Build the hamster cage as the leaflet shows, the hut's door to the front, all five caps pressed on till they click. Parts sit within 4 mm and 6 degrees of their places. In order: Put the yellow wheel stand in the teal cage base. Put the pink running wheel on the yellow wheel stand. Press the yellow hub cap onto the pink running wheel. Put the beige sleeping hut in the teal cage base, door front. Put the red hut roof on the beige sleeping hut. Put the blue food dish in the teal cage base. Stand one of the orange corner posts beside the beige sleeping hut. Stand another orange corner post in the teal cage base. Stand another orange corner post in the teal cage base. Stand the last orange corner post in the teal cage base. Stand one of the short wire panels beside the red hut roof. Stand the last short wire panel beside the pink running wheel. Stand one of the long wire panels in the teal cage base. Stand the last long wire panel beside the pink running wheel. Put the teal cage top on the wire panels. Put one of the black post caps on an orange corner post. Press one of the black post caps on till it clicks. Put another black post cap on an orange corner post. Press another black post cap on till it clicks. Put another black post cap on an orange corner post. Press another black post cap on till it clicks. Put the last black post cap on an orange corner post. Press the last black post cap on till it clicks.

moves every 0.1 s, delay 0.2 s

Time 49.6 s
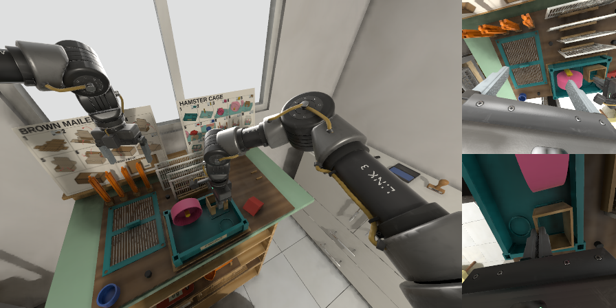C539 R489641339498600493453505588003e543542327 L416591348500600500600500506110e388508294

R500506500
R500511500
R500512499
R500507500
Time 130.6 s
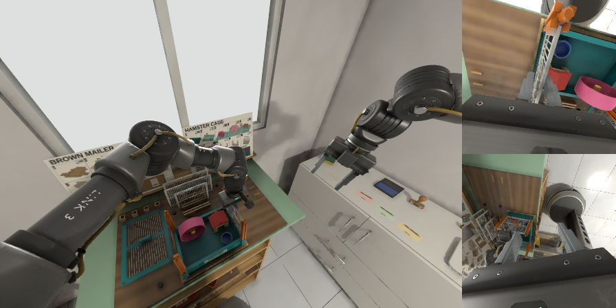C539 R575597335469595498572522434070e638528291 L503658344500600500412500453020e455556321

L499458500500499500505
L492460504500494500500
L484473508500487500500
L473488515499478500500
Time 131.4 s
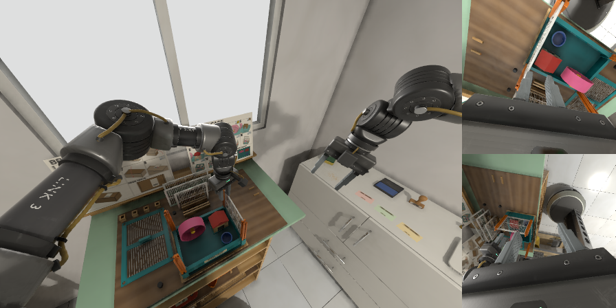C539 R575597335469595498572522434070e638528291 L491640351500600500431500428025e444545322

L455509525500463500500e473510501
L456511526500463500500
L456514525500462500500
L457518525500462501500
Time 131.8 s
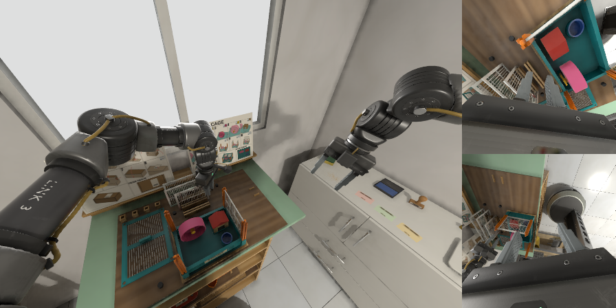C539 R575597335469595498572522434070e638528291 L474644361501600500473500404025e433550323

L459520524500463501500
L465520521500467500500
L470518517501472500500
L479514512501480500500
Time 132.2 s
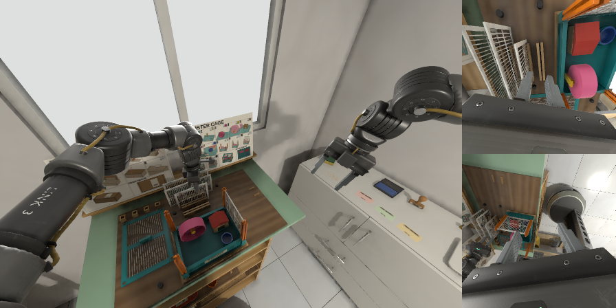C539 R575597335469595498572522434070e638528291 L458651370500600499523499403025e427557323

L487509507500488500500
L494504503500494500500
hold
hold
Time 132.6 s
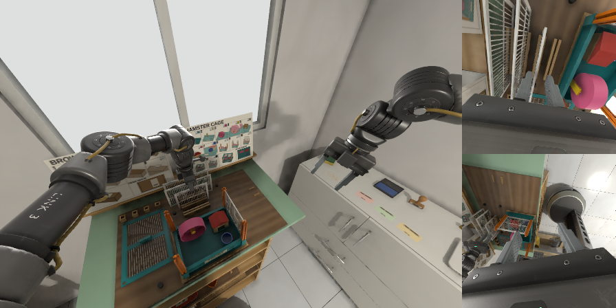C539 R575597335469595498572522434070e638528291 L451656374501600500546499411025e426564323

hold
hold
L500510500
L501520500
L501531500
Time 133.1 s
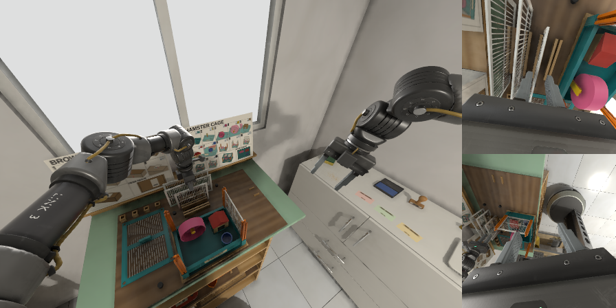C539 R575597335469595498572522434070e638528291 L450656374501600500547500412025e426564323

L501533501
L501529500
L501519500
L500509499
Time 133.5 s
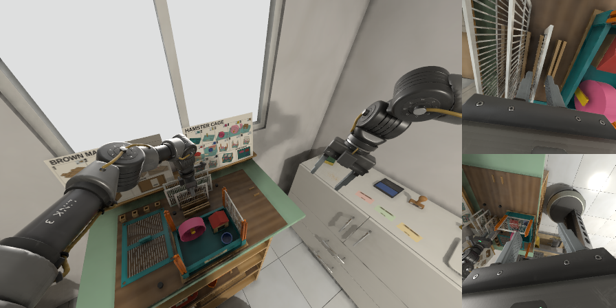C539 R575597335469595498572522434070e638528291 L451667374501600500547499412025e430571322

L499503500
hold
L500500500500500500475
hold
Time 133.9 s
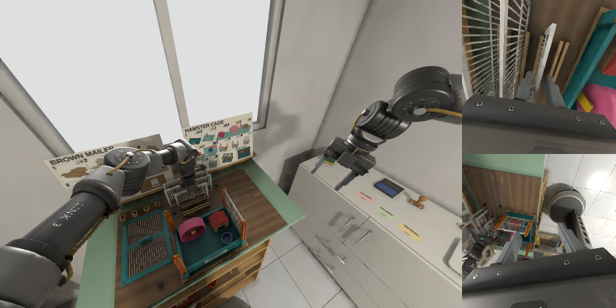C539 R575597335469595498572522434070e638528291 L451671374501600500547500412025e432575322

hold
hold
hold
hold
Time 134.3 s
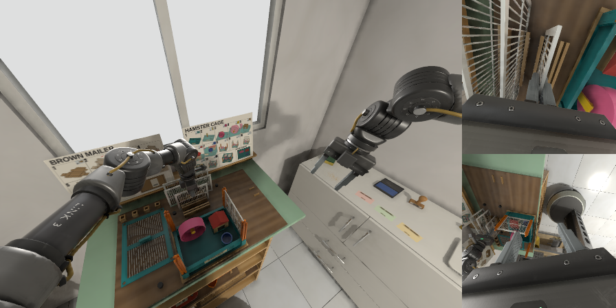C539 R575597335469595498572522434070e638528291 L451671374500600500547500412004e432575321

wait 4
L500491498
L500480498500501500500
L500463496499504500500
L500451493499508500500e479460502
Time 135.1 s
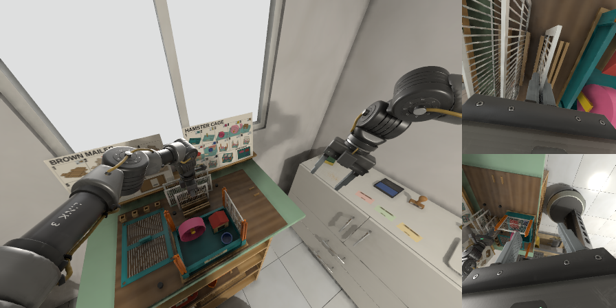C539 R575597335469595498572522434070e638528290 L451669374500600500547500412004e431574321

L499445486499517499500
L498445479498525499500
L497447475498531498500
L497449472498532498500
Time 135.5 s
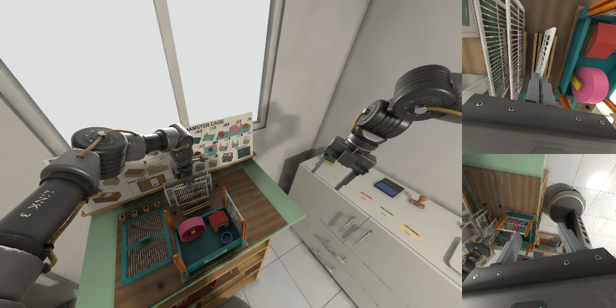C539 R575597335469595498572522434070e638528291 L451651371501600500533499406003e423560322

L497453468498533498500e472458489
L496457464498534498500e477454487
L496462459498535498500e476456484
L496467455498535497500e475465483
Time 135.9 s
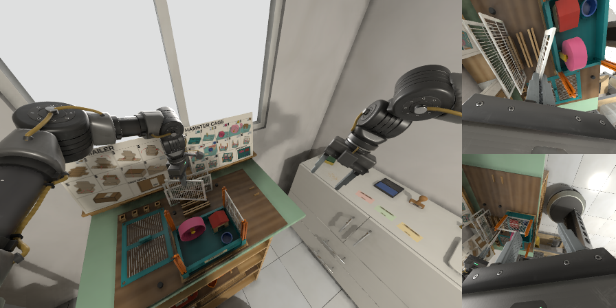C539 R575597335469595498572522434070e638528291 L450632360502600497491498400003e411545319

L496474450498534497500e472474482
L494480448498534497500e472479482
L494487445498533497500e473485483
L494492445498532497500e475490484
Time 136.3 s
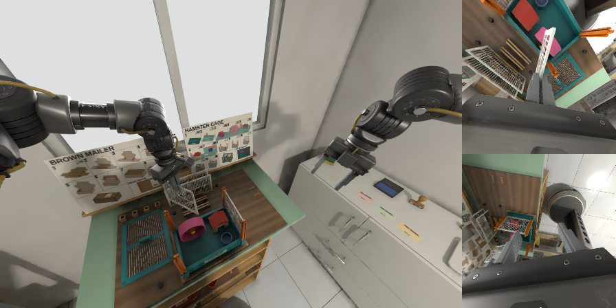C539 R575597335469595498572522434070e638528291 L448621343503600495448497415003e401530313

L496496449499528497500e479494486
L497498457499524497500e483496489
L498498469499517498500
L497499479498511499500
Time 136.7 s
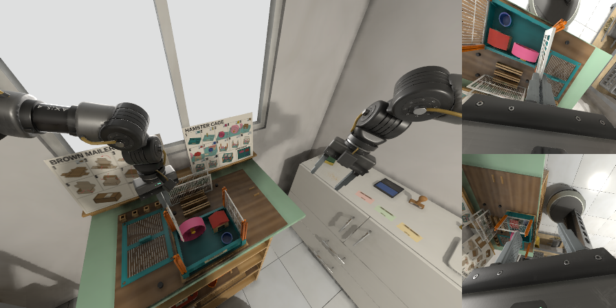C539 R575597335469595498572522434070e638528291 L447617323505600492419499441003e392526306

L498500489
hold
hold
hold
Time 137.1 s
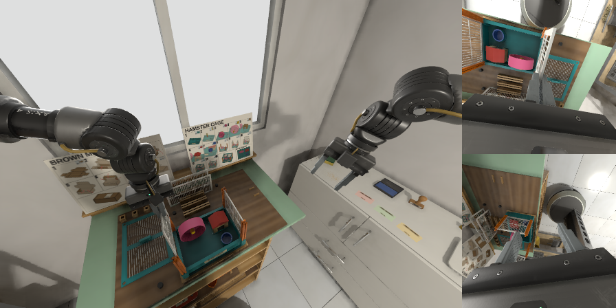C539 R575597335469595498572522434070e638528291 L446617315506599491411501453003e388525304

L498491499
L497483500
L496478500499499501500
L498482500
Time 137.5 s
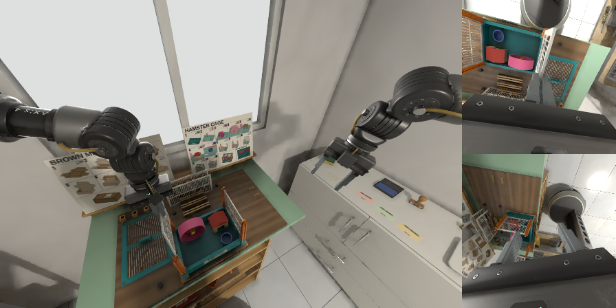C539 R575597335469595498572522434070e638528290 L446616315506599491412501453003e387525303

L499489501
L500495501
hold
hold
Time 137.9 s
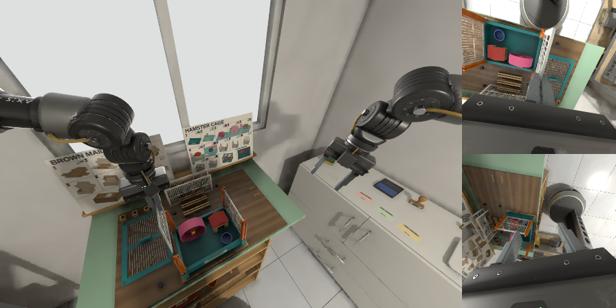C539 R575597335469595498572522434070e638528291 L445610316505599490412500453003e387521302

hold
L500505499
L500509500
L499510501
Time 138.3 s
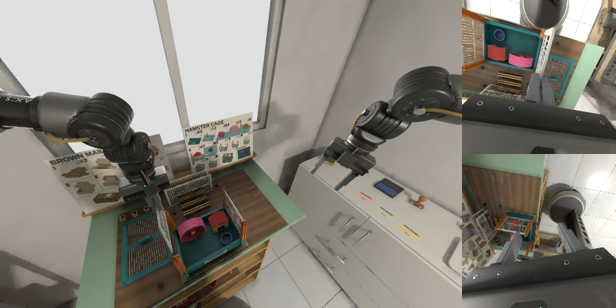C539 R575597335469595498572522434070e638528291 L445610316505599490412500453003e387521301

L498506504
L498503505
L498502504
L500503500502500501500
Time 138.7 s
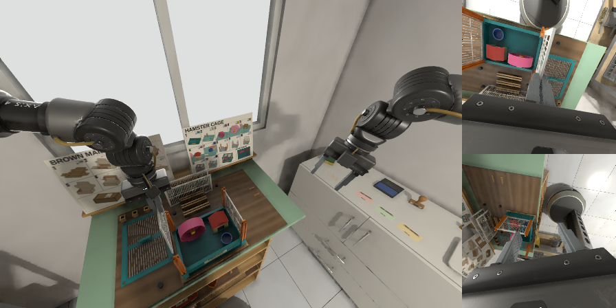C539 R575597335469595498572522434070e638528291 L444613316505599490412499453003e387523302

L502504496505500503500
L504505493506500503500
L504505492506500503500
L503505493504500502500
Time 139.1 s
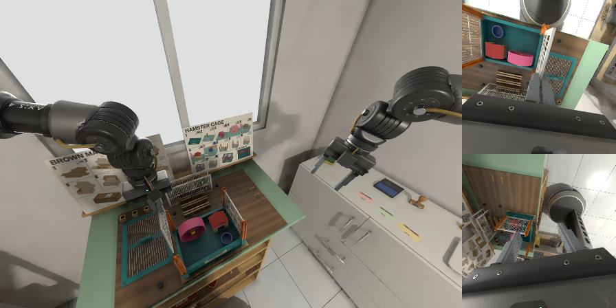C539 R575597335469595498572522434070e638528291 L445614316503600494412499453003e388523303

L502505495503500502500e508497503
L501506497
L501507498
L500509499
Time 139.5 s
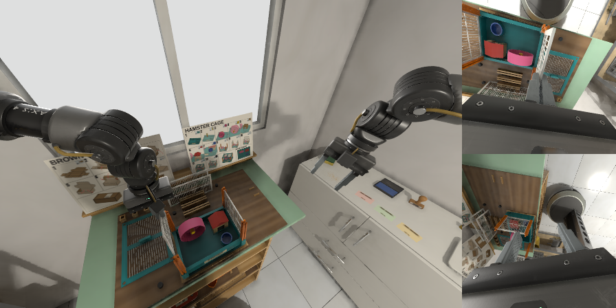C539 R575597335469595498572522434070e638528291 L446616314500600499412499452003e390523304

L500509500
L500506500
hold
hold
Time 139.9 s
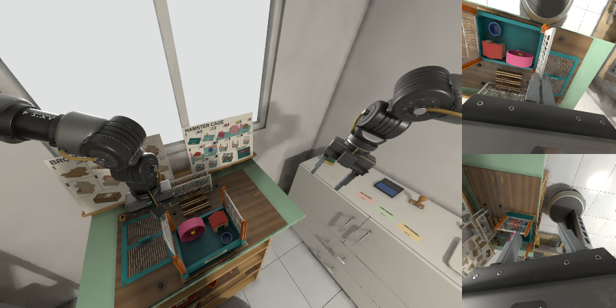C539 R575597335469595498572522434070e638528291 L446620314500600499412499452003e391524306

hold
L500511500
L500524500501500501500
L499537500
L499543501
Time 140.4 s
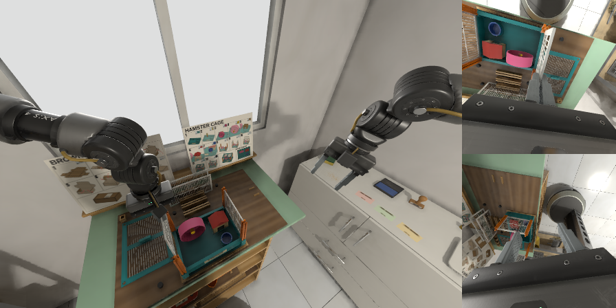C539 R575597335469595498572522434070e638528291 L446621314500600499412499452003e391526306

L499547500e504536512
L500544499e504534510
L500537499e505528508
L500528499
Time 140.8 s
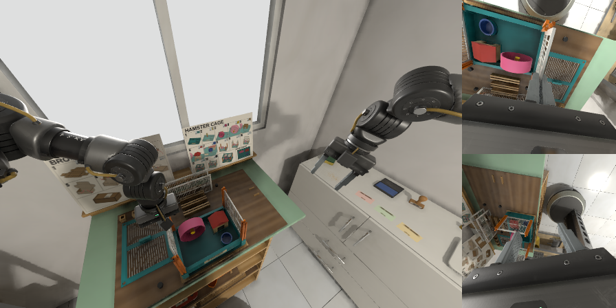C539 R575597335469595498572522434070e638528291 L446637314499600500412499452003e393538311

L500520500
L500514500
L499507500
hold
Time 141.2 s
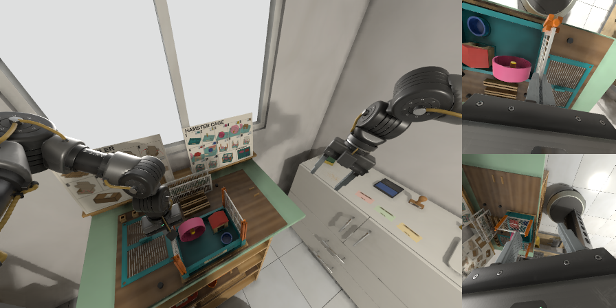C539 R575597335469595498572522434070e638528291 L446649314499600500412499453003e395548314

hold
hold
hold
hold
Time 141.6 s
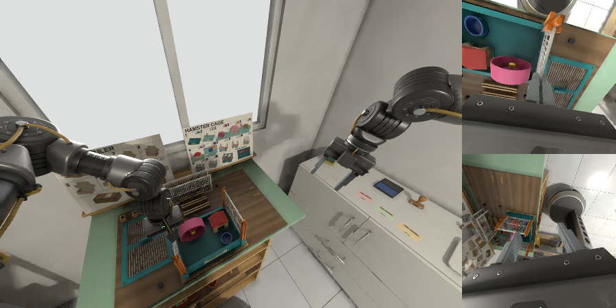C539 R575597335469595498572522434070e638528291 L446651314499600500412499453003e395550314

hold
hold
L499500500500500500517
hold
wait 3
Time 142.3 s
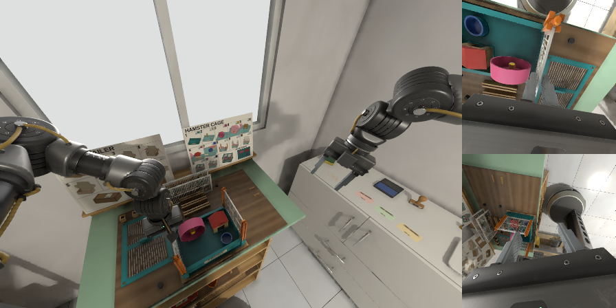C539 R575597335469595498572522434070e638528291 L446651314500600500412500453018e394550313

hold
hold
hold
L500491500
L500482501500499500500
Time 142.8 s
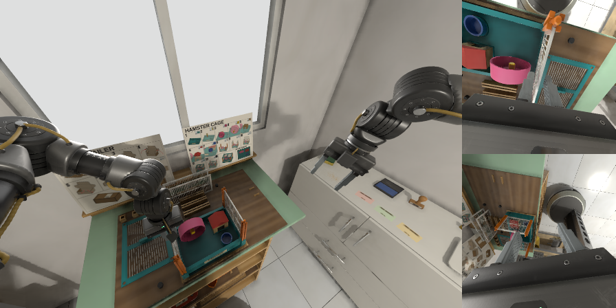C539 R575597335469595498572522434070e638528291 L446651314499600500412499453020e394550314

L500473505501497500500
L500472511501493499500
L499480523501485498500
L498493534501478497500
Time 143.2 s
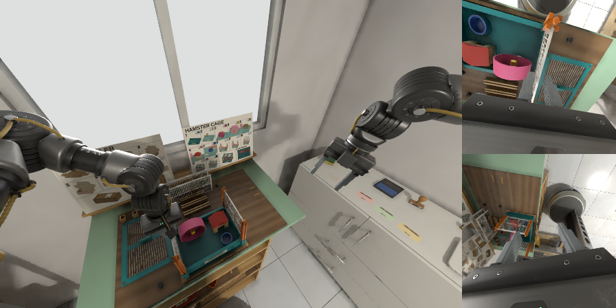C539 R575597335469595498572522434070e638528291 L446645315499600500413499451020e394545313

L497502545501472495500e496505498
L497505552501469494500e496507499
L497505554501468494500
L498505553500467494506
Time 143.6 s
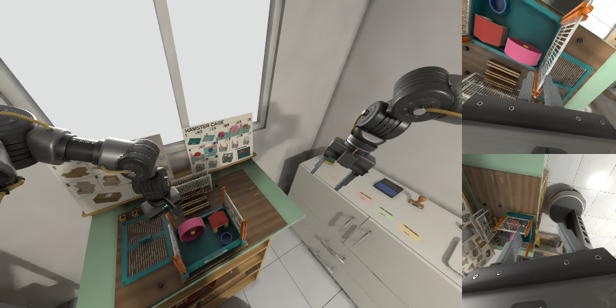C539 R575597335469595498572522434070e638528291 L445641327503600502428503430020e391543311

L499506553500466494500
L499508553500466493500
L498512552499467493500
L497515552499467493500
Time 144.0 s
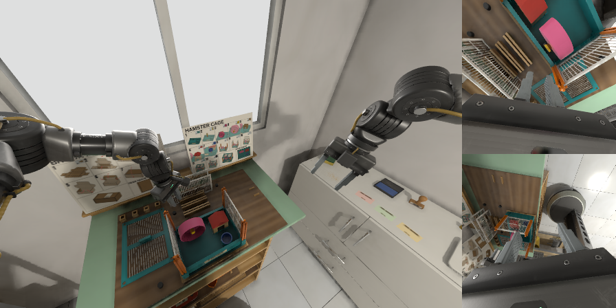C539 R575597335469595498572522434070e638528291 L444642347509599505466507406026e392547312

L498517551498467493500
L499518549498467493500e526523511
L499518543498471493500e527521511
L499517536498475494500
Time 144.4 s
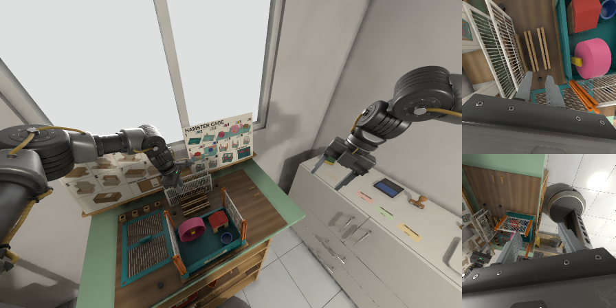C539 R575597335469595498572522434070e638528291 L443648367516598508510506401026e398556316

L499514524498483496500
L500509516499489497500
hold
L500501503501498499500
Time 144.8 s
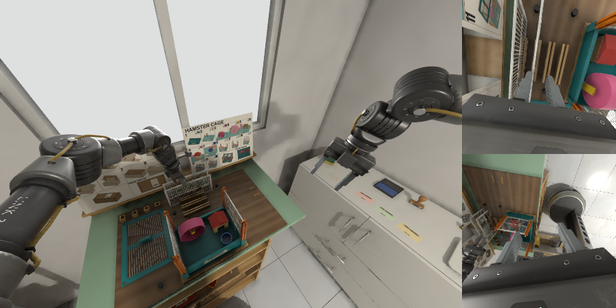C539 R575597335469595498572522434070e638528291 L442654381521597510542500409026e409564319

L501500500
hold
hold
hold
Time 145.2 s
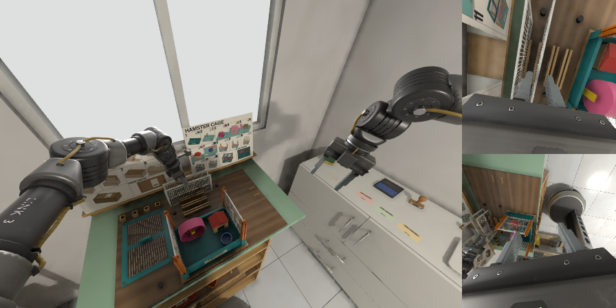C539 R575597335469595498572522434070e638528291 L442655383522597511547500412026e410565319

hold
L500500500
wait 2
L502506501
L504514501
L506524502
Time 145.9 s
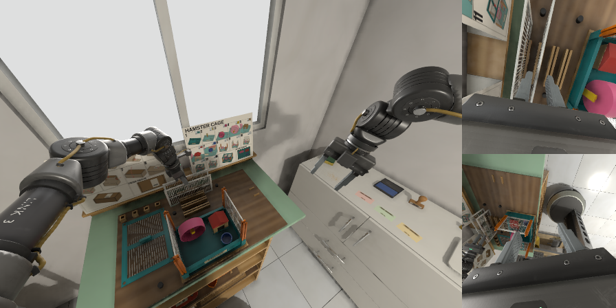C539 R575597335469595498572522434070e638528291 L442655383522597512546500411026e410565320

L507528503
L507528503
L506524502
L504517502
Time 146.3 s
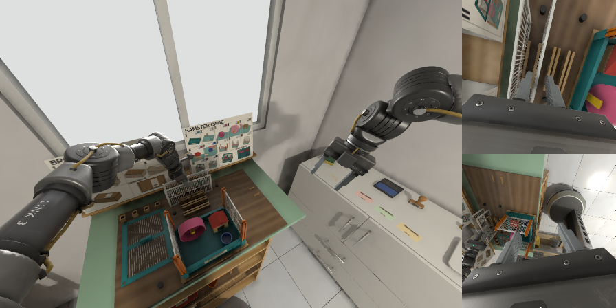C539 R575597335469595498572522434070e638528291 L444663384522597511546500411026e415571320

L503512501
hold
hold
hold
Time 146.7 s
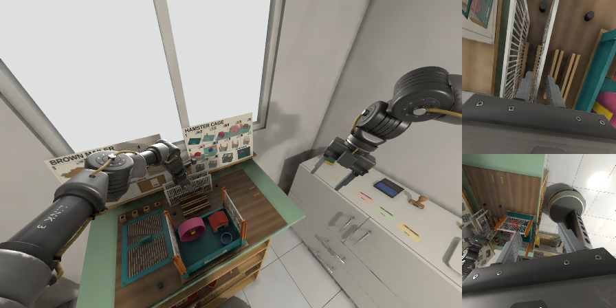C539 R575597335469595498572522434070e638528291 L446670385522597511546500411026e421577320

L500500500500499500474
hold
hold
hold
hold
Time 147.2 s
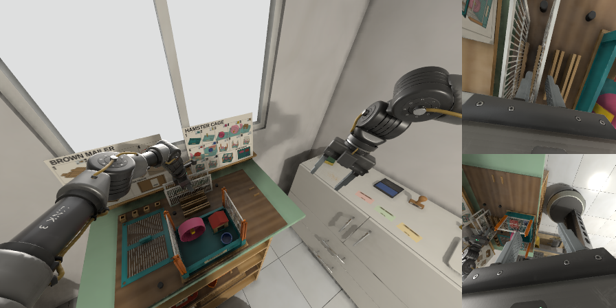C539 R575597335469595498572522434070e638528291 L446671385522597512547500412021e422577320

hold
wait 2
L500491500
L500480499
L501462496
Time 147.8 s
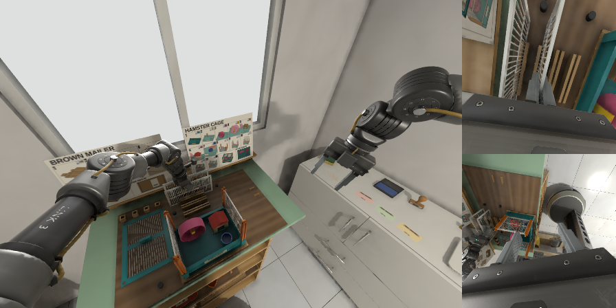C539 R575597335469595498572522434070e638528291 L446671385522597512547500412004e422577320

L503450491499500501500
L509441482
L513440475e470457496
L515440471499500500500
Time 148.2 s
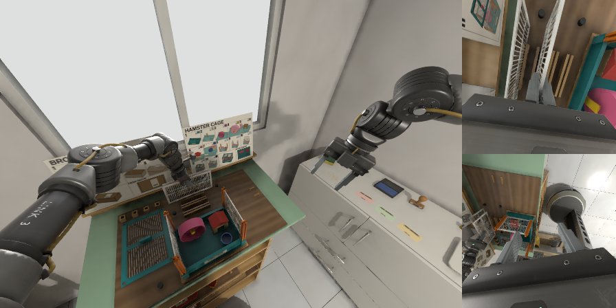C539 R575597335469595498572522434070e638528290 L447659383521597512547500412004e414569320

L516439469498500501500
L516441468
L519443466e491462493
L521451460499500501500e493461492
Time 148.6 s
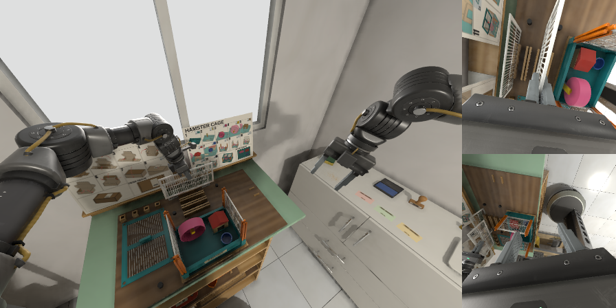C539 R575597335469595498572522434070e638528291 L452636374520597511548500412004e404553318

L525461452e497462492
L528475445498500501500e501467493
L531487440498500501500e505476496
L532496439498500502500
